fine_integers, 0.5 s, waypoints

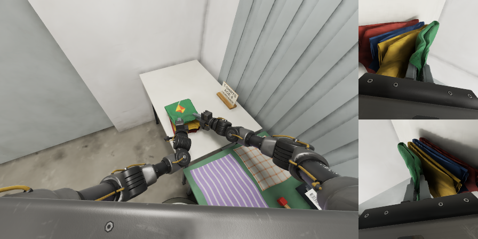R 662 -78 95, 64 68 -34, -34 -14 -93, 8. L 620 17 94, 93 9 -36, 35 15 93, 9. Base. Head 2 54. Camera 123 2 789, 59 2 -81, 3 -100 0
66246,-7786,9549,-17446,8532,-4023,808,62015,1747,9427,13089,16217,9985,889,0,0,0,349,9415

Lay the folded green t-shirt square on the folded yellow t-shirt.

65626,-8050,8994,-17458,8532,-4019,587,61375,1439,8856,13086,16225,9969,668,0,0,0,328,9410
